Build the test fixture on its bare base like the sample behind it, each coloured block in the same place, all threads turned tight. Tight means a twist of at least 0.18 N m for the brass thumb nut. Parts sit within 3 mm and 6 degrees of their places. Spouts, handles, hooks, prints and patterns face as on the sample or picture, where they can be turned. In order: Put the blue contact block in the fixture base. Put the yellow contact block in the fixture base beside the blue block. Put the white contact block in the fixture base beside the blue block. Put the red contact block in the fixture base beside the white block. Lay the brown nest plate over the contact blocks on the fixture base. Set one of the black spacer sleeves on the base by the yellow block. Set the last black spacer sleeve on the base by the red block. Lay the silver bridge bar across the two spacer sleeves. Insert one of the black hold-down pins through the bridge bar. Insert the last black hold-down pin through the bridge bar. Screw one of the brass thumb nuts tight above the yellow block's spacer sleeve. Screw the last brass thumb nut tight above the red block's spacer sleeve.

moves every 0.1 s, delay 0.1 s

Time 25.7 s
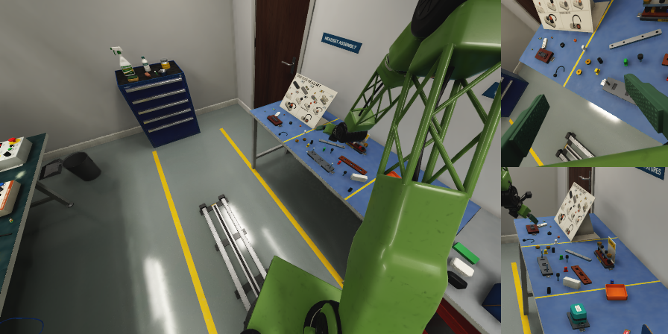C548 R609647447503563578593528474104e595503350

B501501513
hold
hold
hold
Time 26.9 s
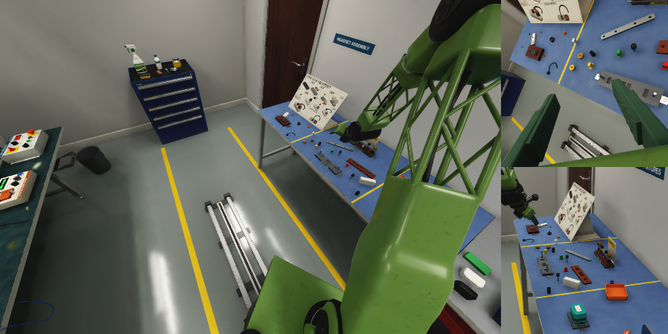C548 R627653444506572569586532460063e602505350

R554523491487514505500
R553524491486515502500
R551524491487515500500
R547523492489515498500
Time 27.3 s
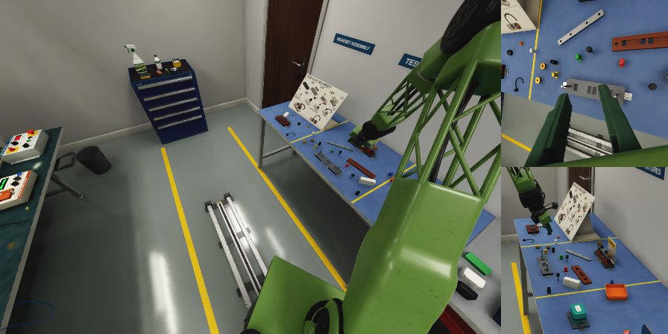C549 R650663440514585552573527437036e614511352

R539519494491513497500
R528513496494510497500
R523509497496508497500
R522509497496507496500
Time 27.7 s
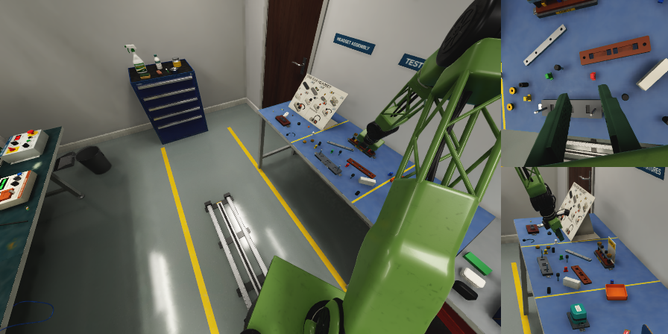C549 R666671437524589538561517423036e621518356

R521510497496507496500
R528514496496509495500
R540519494495513492500
R548525493494516489500
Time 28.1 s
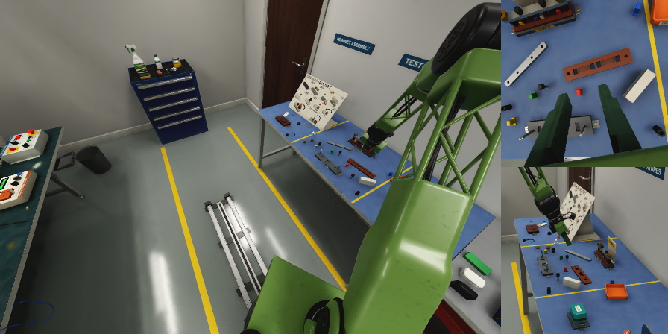C548 R677676436534589529552508415036e624523359

R550527493495517487500
R552527492497517485500
R553527492499516483500
R552528492501515482500
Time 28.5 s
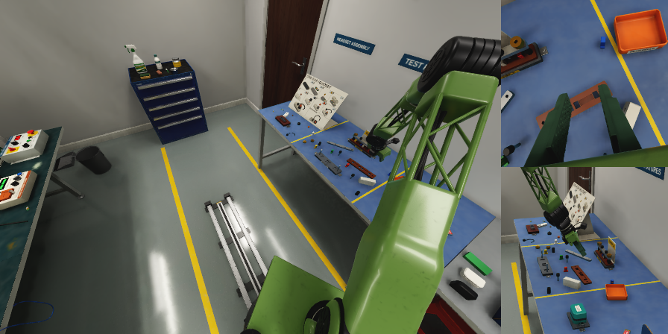C549 R699687432556582513529495405036e631538367

R550528492504514481500
R548528493505512481500
R543526495506510482500
R534523496506507486500
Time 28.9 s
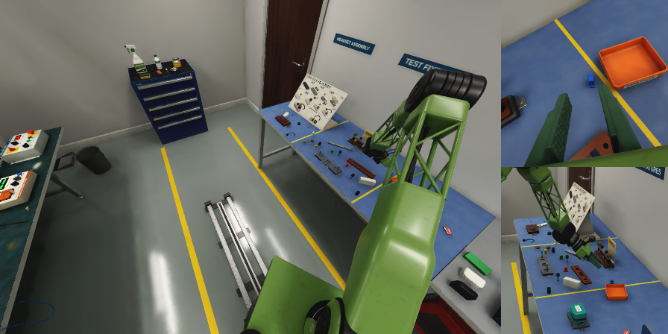C549 R721699429577564504509495400036e640557374

R524519496504504492500
R515513497502502496500
R506506499
hold
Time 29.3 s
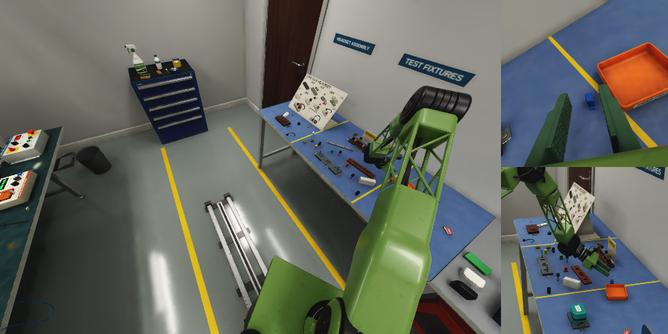C549 R730706428583555502503500400036e646571377

hold
R500500500
R502504500500500500486
R504511500
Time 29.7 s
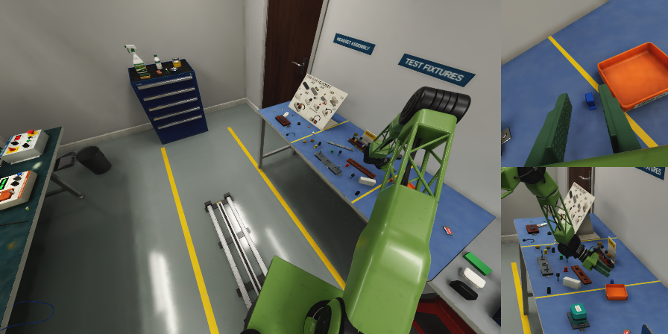C549 R730706428584555502503500400036e646572377

R506517499500499500500
R507518499500498500500
R508517499500498500497
R509515500
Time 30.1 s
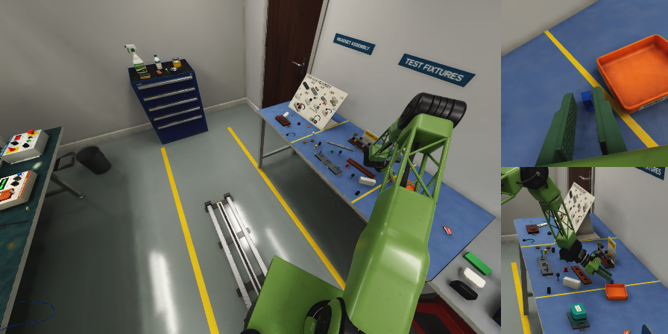C548 R733713428583555504504500400020e649577378

R509510500
R506506500
R503504500
hold
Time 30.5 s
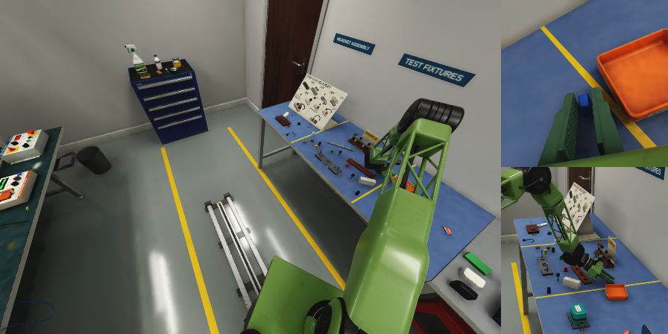C548 R736717428583555504505500400019e652582378

hold
R500500500500500500481
hold
R500500500
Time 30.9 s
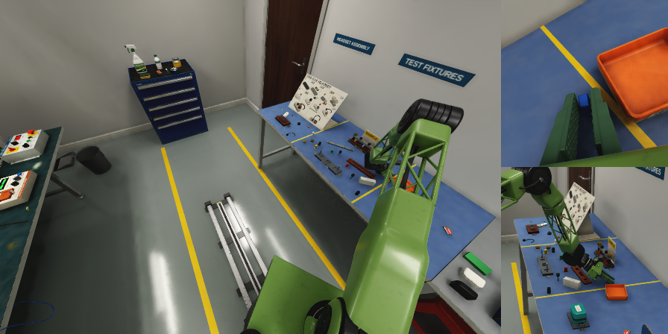C549 R736717428583555504505500400012e652582378

hold
hold
hold
hold
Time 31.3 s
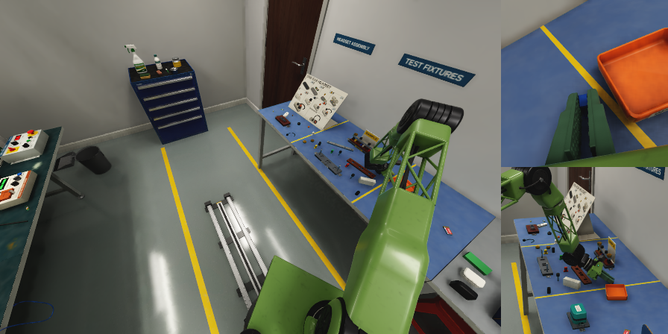C549 R736717428583555504505500400010e652582378

hold
R497491501
R491482503500499500500
R476479507500497500500
R463483511500496500500
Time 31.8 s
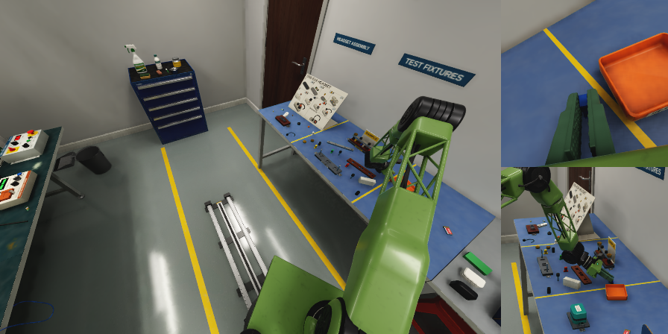C549 R734714429583555505506500400010e650578378

R454486514500495500500
R451488515500494500500
R451490516499493500500
R451493515499493500500
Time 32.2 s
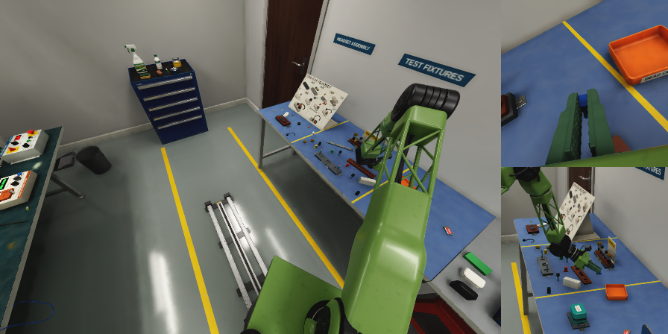C549 R716707434583555512514500401010e638569381

R451493515500493500500
R450494515500494500500
R450496516500494501500
R450497516500493501500
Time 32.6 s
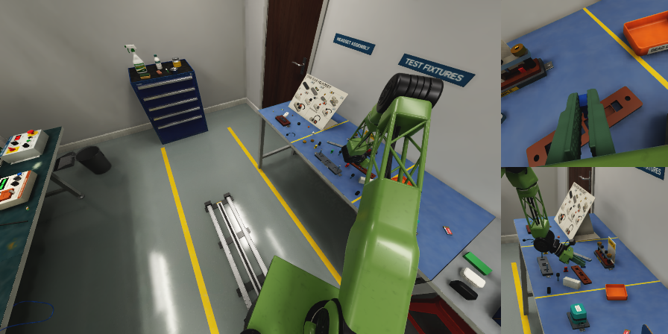C548 R695704441581555520524500403010e624564386

R450497515500493500500
R449498515500493500500
R449500515500494500500
R450501515500494500500
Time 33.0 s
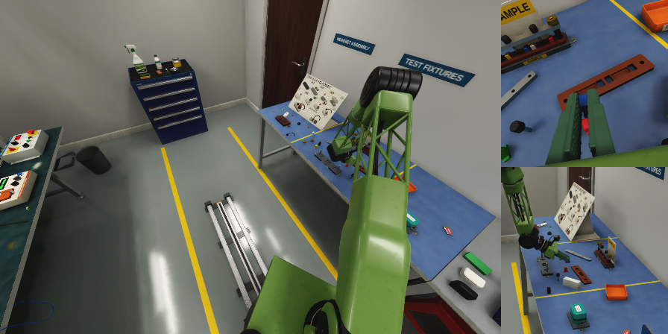C549 R673703447579555528533500406010e610560390

R450504516500493500500
R451508516500493500500
R456512514500494500500
R463516511500495500500
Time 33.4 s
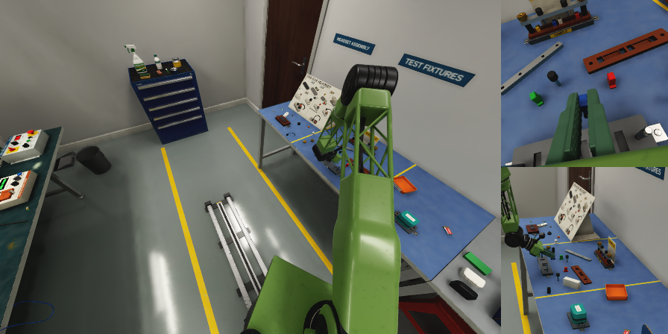C549 R651704454576555535542500409010e595561394

R475518507500496500500
R486516504
R495510502
hold
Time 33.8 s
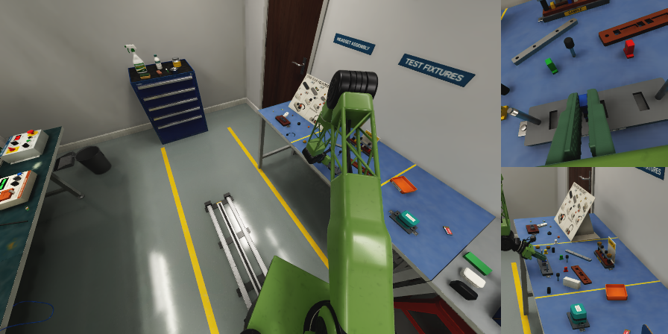C549 R639711457574555540547500412010e587567398

R501500500
hold
hold
hold
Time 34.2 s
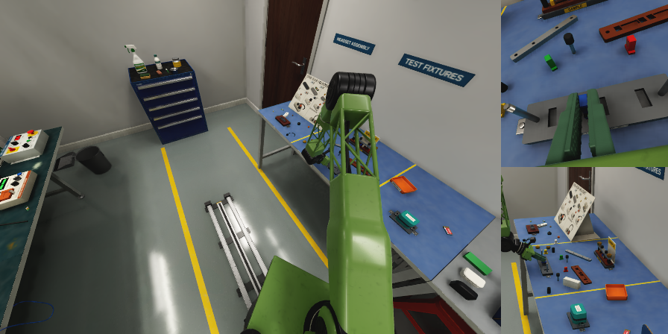C549 R639712457574555540547500412010e587567398

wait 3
R501500500
R501502500500500501500
R501504500
R501505500
R500506500
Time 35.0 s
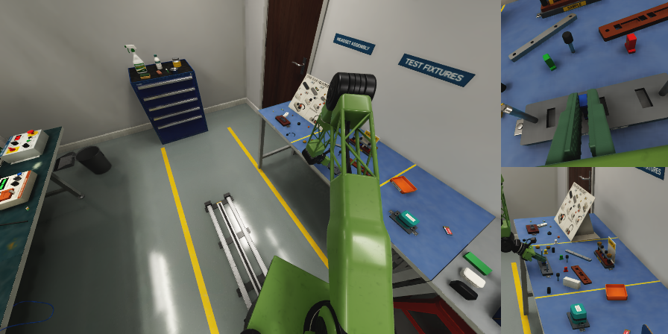C549 R639713457573555540547500412010e587568398

R500506500
R500504500
hold
hold
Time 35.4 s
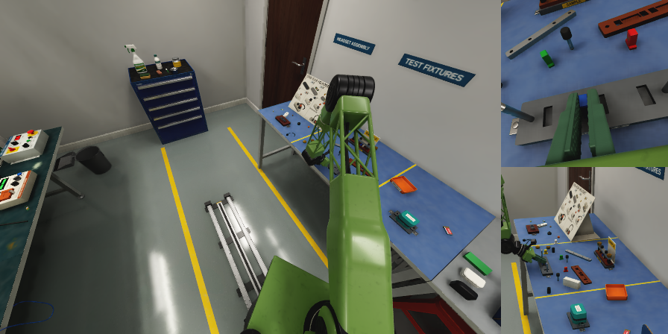C549 R640715457573555540547500412010e587570399

R500500500500500500510
R500500500500500500507
hold
hold
hold
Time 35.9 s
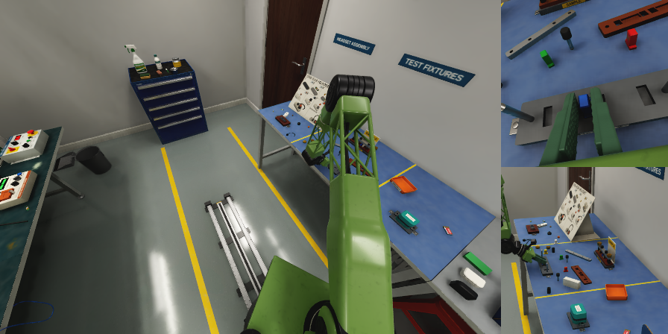C549 R639715457573555540547500412017e587570399

hold
R500490500
R500480500499498501500
R498475502495493503500
R497477505491488506514
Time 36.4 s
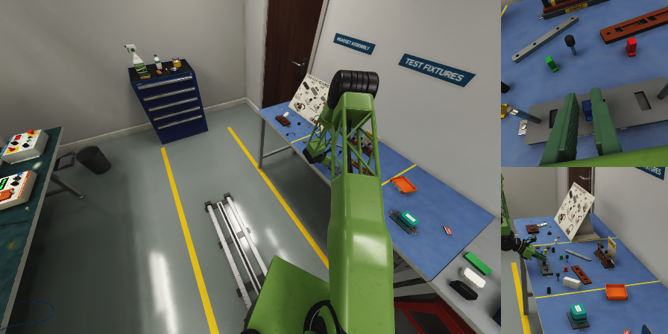C549 R639710457572557541549500413017e588566398

R495480511488483509500
R493482517486478510500
R492486522486475509500
R490490526487473508500
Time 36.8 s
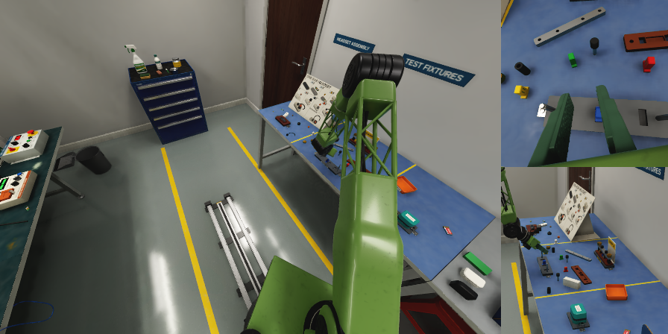C549 R637701463552572546572492431031e593551390

R489495528488471508500
R489498528489470507500
R489502527489470506500
R489505527490469505500
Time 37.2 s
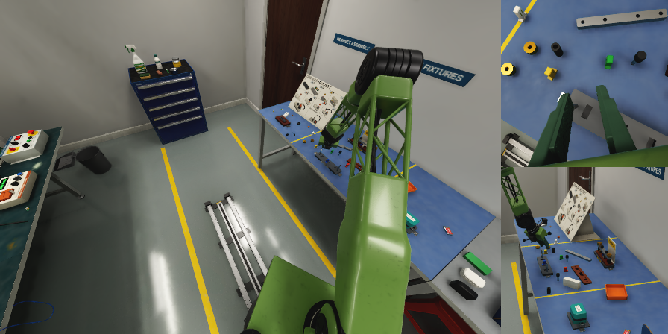C548 R632700474525584548594491468031e600547386

R490507527491469504500
R491509526492469503500
R491511524493470503500
R492513520494472503500
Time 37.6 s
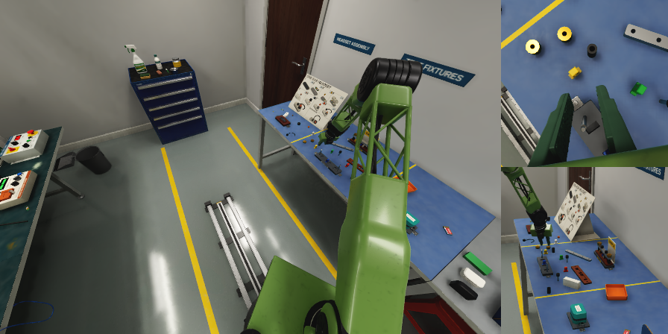C549 R628703485500591541599494514031e606554388

R493514514495476502500
R495513510496480502500
R497512506497486501500
R498511504498492501500
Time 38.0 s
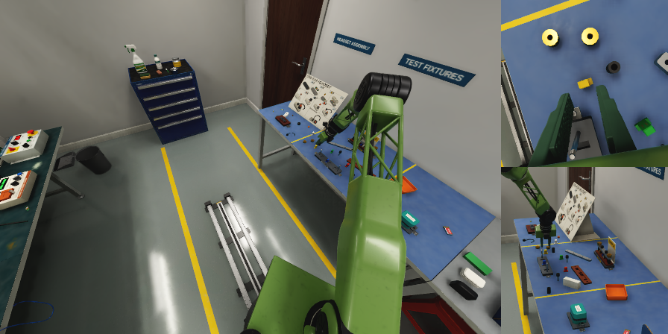C549 R626708490485594532589499546031e610566392

R498507502499496501500
hold
hold
hold
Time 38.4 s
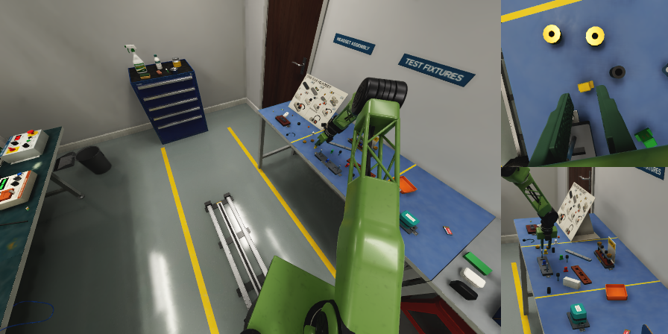C549 R625711491482594529586500551031e611571394

hold
hold
R499509503500500500495
R498517505500499500491
R497521505
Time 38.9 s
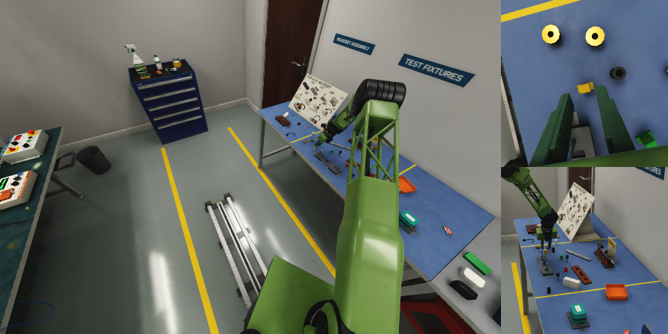C548 R625713492482594529586500551026e611572394

R498516504
R499511502
R499507502
R499502501
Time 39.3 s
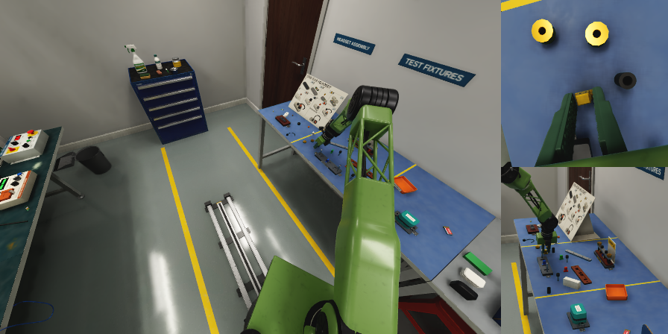C549 R624720493482594529586500551022e610578396

hold
R500500500500500500478
R500500500
hold
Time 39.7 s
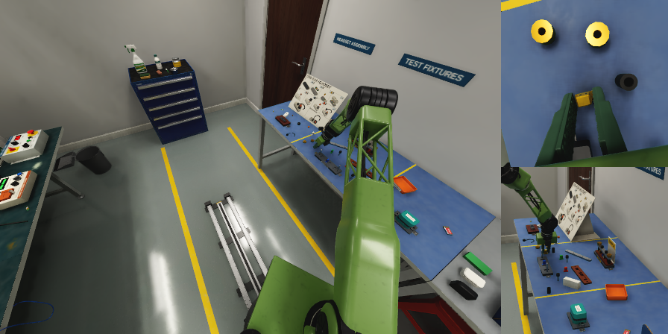C549 R624720493482594529586500551020e610579397

hold
hold
hold
hold
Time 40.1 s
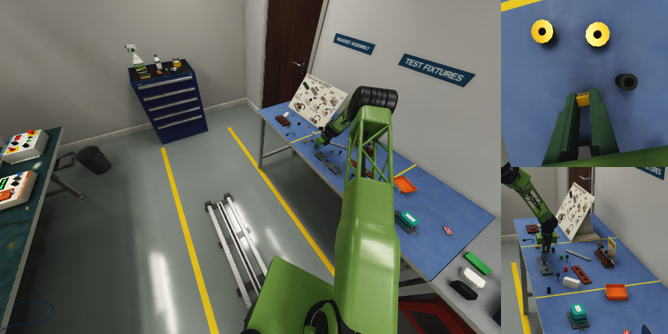C549 R624720493482594529586500551014e610579397

hold
R501489498
R501476496
R502462490
